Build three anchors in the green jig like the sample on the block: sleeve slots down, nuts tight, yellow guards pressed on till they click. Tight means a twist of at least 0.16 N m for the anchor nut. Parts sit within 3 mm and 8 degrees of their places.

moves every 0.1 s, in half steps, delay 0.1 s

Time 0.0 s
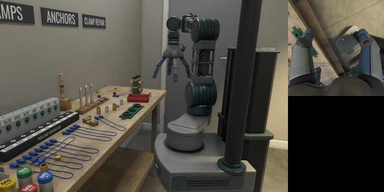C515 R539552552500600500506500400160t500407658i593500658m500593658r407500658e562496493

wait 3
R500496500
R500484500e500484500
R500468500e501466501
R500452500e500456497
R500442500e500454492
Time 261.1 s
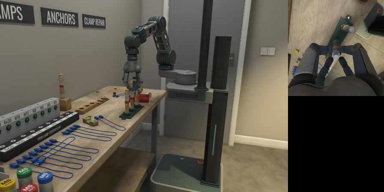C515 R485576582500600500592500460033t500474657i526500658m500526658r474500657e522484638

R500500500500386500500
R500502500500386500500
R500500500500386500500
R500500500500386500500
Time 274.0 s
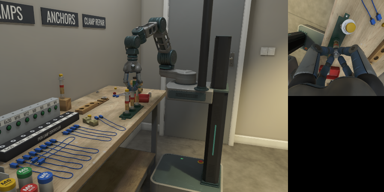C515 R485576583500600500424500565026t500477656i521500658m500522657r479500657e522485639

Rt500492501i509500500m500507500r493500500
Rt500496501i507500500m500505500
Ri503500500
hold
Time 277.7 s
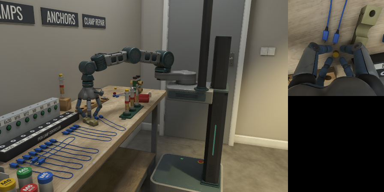C515 R426609556500600500403500476038t500471657i529500657m500529657r472500657e481531600

R500500503t500504500i496500500m500496500r504500500
hold
Rt500504500i496500500m500496500r504500500
Rt500505500i495500500m500496500r504500500
Rm500496500r504500500
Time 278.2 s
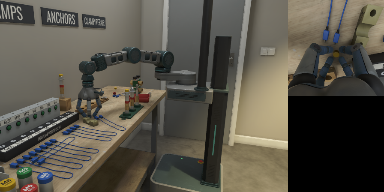C515 R426609556500600500403500476029t500476657i524500657m500524657r476500657e481531600

Rt500505500i496500500m500496500r504500500
Rt500505500i495500500m500496500r504500500
Rt500505500m500496500r504500500
Rt500505500i495500500m500496500r504500500
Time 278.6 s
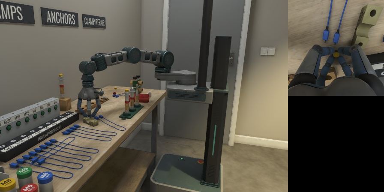C515 R426609556500600500403500476019t500482658i519500657m500520657r481500657e481531600

Rt500499500i499500500m500501500r505500500
Rt500502499i498500499m500498499r502500499
Rt500505498i493500497m500493497r506500497
Rt500508496i488500494m500488494r509500494
Rt500506497i491500496m500490496r508500496
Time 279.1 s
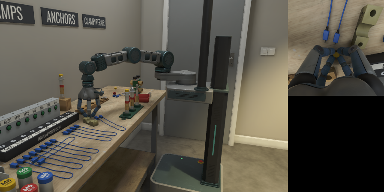C515 R426609556500600500403500476016t500484657i518500657m500519657r483500657e481531600

Rm500491496
Rr507500497
hold
hold
R509488503i491500495m500490495r508500496
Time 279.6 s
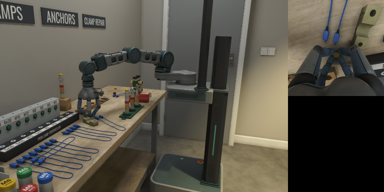C515 R426609556500600500403500476016t500484657i518500657m500519657r483500657e481531600

R520474508500498500500
R542458520500496500500t500506497i490500495
R560448530500492500500r509500496
R573438536500492500500t500507497m500489495e544428556
